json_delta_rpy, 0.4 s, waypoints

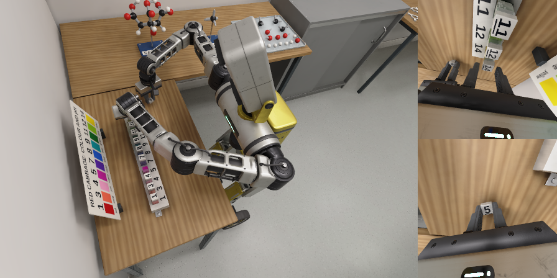R 314 -387 22, 0 0 -100, 94 35 0, 23. L 431 -270 92, 0 -46 -89, 100 0 0, 36. Base. Camera 461 401 950, -30 -45 -84, -92 38 13

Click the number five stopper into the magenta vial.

{"right": {"position": {"x": 2.1, "y": 4.8, "z": 36.7}, "rotation": {"roll": 0.1, "pitch": 0.0, "yaw": -1.5}, "grip": 0.12}, "left": {"position": {"x": -6.3, "y": 27.1, "z": 76.8}, "rotation": {"roll": 1.7, "pitch": 0.0, "yaw": 6.3}, "grip": 0.66}}
